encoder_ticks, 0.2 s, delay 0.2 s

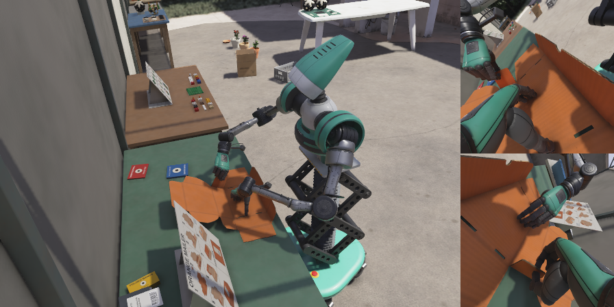R joints 37 47 -42 108 68 -54 -59, 509 -117 67, 46 0 -89, 4 100 2, 0, tips 17 33 108, 20 46 105, 6 45 63, -10 43 56, -22 42 50. L joints 35 35 -43 102 70 -71 -53, 435 60 15, 10 -1 -100, 2 100 0, 96, tips 16 6 124, 21 -106 124, 5 -107 125, -12 -107 122, -28 -104 102. Torso joints 252. Base. Camera 722 1332 1122, -16 -83 -53, -97 24 -8
2471,2583,1566,3271,2823,1436,1381,0,17,33,108,20,46,105,6,45,63,-10,43,56,-22,42,50,2445,2448,1556,3214,2843,1245,1448,96,16,6,124,21,-106,124,5,-107,125,-12,-107,122,-28,-104,102,252,0,0,2048

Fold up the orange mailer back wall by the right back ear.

2322,2668,1581,3412,2645,1605,1433,0,18,50,95,24,29,90,6,45,63,-10,43,56,-22,42,50,2450,2439,1537,3187,2824,1235,1448,96,16,7,123,21,-106,124,5,-103,128,-13,-107,122,-28,-104,102,251,0,0,2048
